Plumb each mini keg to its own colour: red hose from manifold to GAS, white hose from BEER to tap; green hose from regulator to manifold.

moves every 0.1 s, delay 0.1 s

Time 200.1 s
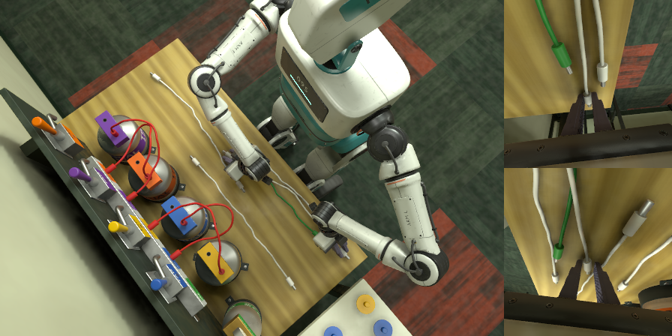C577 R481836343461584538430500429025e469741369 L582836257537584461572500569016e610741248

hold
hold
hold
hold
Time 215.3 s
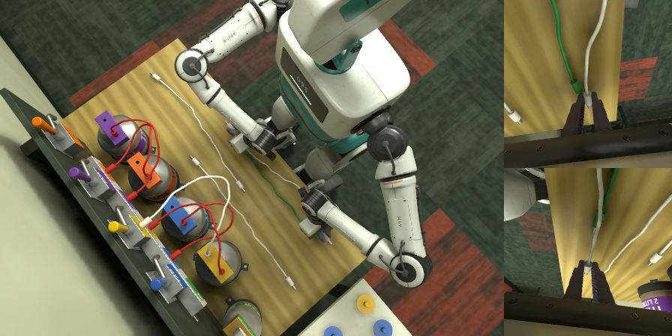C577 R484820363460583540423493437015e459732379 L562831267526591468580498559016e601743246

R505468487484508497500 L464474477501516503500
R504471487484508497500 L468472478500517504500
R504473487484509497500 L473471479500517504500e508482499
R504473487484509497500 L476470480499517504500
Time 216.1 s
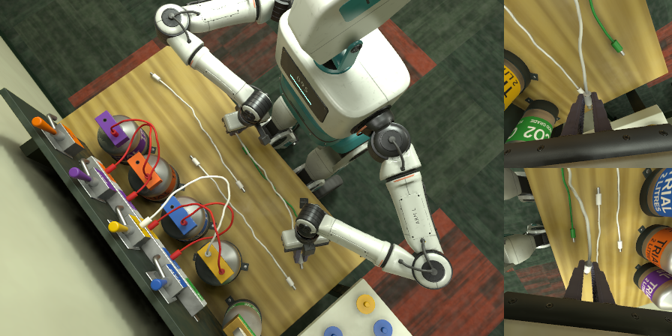C577 R488795351475597501409476467015e450716399 L539805249497592462599508512016e610731247

R501473486484509497500 L482469483499517504500
R498474484484509497500 L482469483499517504500
R494476482484509497500 L480469484499516504500
R491477480484509496500 L478469487500516505500
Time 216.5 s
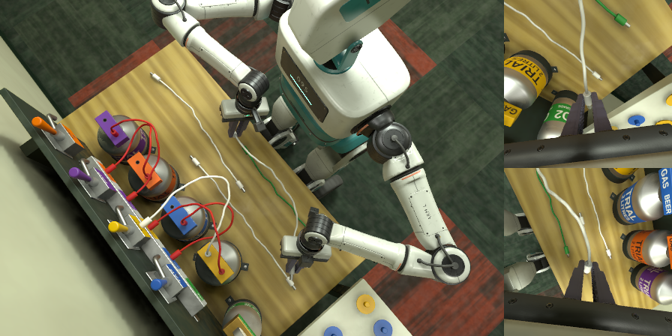C577 R488783344478596480404475486015e448713409 L531792241481591464598515486016e617728249

R487479478484509496500 L475469490501517506500
R483481476484509497500 L472470492501516507500
R478483473484510497500 L469470495502516507500
R474484472484510496500e499506517 L467470498504516507500
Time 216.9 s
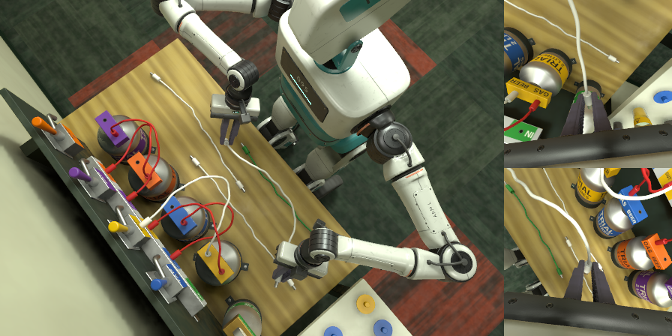C577 R480774333479590461402479505015e446715418 L519778238465589473590524463016e617726249

R471486470484510496500e499507515 L464471501505515508500
R469487469484510496500 L462471503505514509500
R467487469485510496500 L461472505506513509500
R466488469485511497500 L460472508507513509500
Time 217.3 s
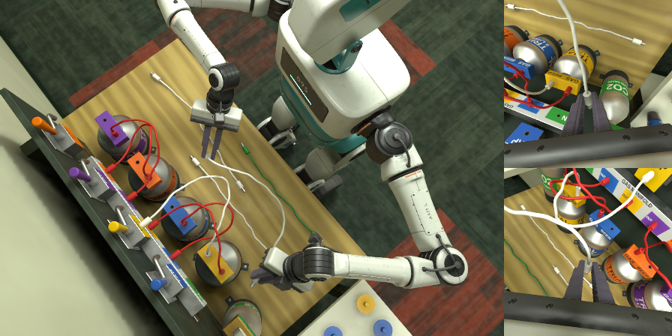C577 R467768320477580445404490524015e446719423 L502765239449586490576539447016e610725247

R466489467484511497500 L458472509507513509500e474495494
R465490465484510497500 L457473509507513509500e470495494
R463495462486509498500 L455476510506511509500e467497495
R464502461489509500500 L454480510505509509500e468497497
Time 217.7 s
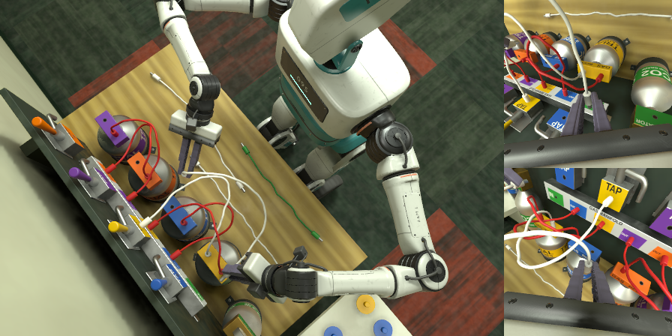C577 R453764307472569433408500539015e445724422 L486754243440579507561552440016e600724244

R472514463494505503500 L456490509502505508500
R482523467500502504500 L461499508500501506500
R493520475e504507474 L472504506499499504500
R501512483501499500500e503501483 L484506503498497502500
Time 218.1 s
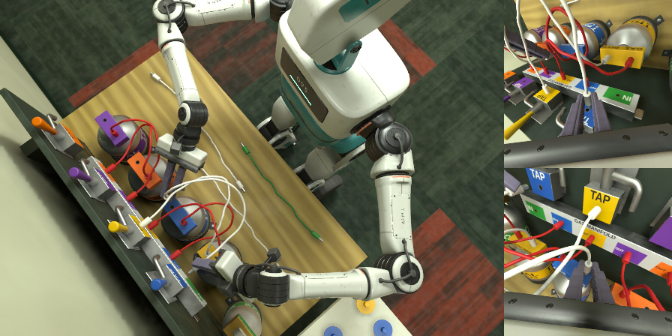C577 R442772290465564432411500545015e447731409 L466751247432572513551559438016e584723243

R504506492 L493503502
hold
L500500500
hold
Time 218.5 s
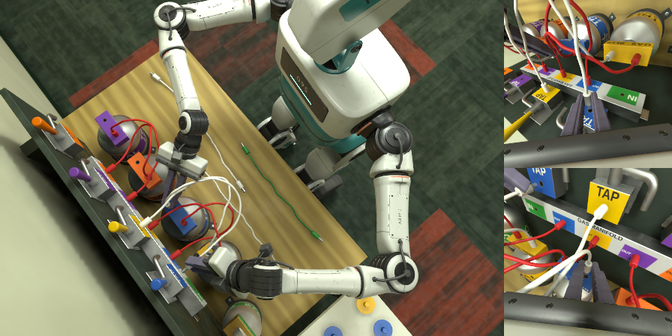C577 R443773288466564431410500544015e447731407 L464752247432572511552559438016e583723243

hold
hold
R500507501499500500500 L497500497
R500514501 L493500495501500500500
